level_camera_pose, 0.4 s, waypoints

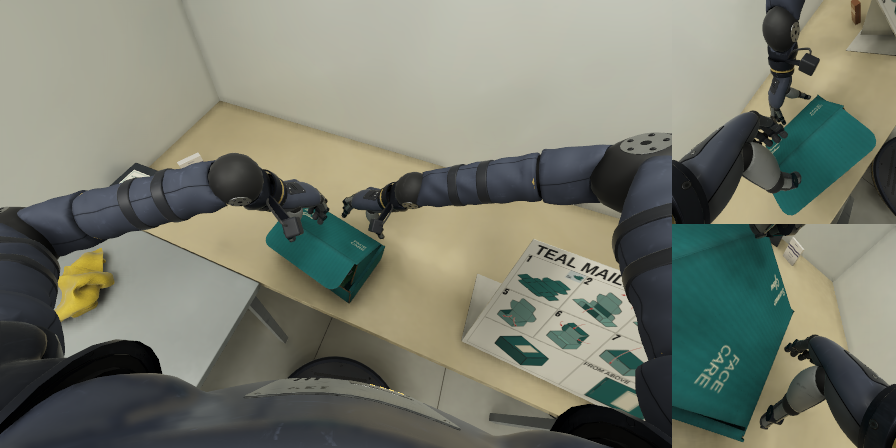R 73 638 399, 4 100 -3, -78 6 63, 96, tips 15 -12 123, 21 106 124, 4 106 125, -13 107 122, -28 103 103. L -64 503 307, -5 100 -7, -73 -9 -68, 57, tips 15 -11 125, 21 -83 126, 4 -83 125, -12 -83 122, -27 -86 109. Base. Head 7 58. Camera 719, 0 85 53, 100 0 0
R518659350504600497422506563096t500500500i500500500m500500500r500500500l500500500 L484626327495600493427491432057t500500500i500500500m500500500r500500500l500500500 B500500500 E500500

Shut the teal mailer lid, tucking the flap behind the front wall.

R518660350i500499500m499500500l499502499 L487625326493599491435489424057i500501500l499499500
